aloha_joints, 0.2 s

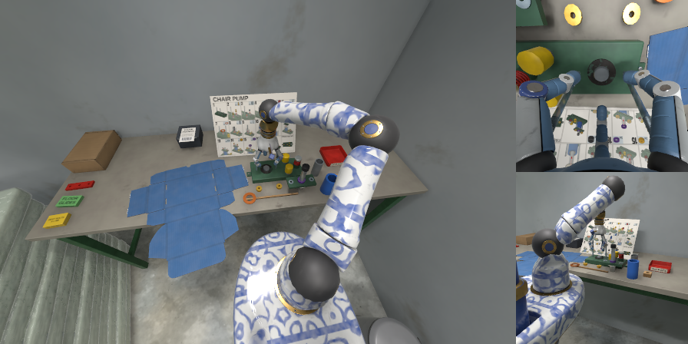R joints -134 -51 -106 97 -52 73 -18, 535 8 97, 1 0 -100, 54 84 0, 68, tips 0 -42 146, 36 21 147, -36 21 147. Torso joints 480. Base. Head -10 51. Camera 15 138 678, 61 -11 -78, -17 -99 0
[-2.334, -0.897, -1.852, 1.700, -0.909, 1.267, -0.313, 0.48, 0.000, -0.042, 0.146, 0.036, 0.021, 0.147, -0.036, 0.021, 0.147, 0.480, 0.000, 0.000, 0.000, -0.171, 0.897]

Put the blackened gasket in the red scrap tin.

[-2.339, -0.921, -1.879, 1.725, -0.940, 1.226, -0.296, 0.48, 0.000, -0.042, 0.146, 0.037, 0.021, 0.147, -0.037, 0.021, 0.147, 0.480, 0.000, 0.000, 0.000, -0.173, 0.894]
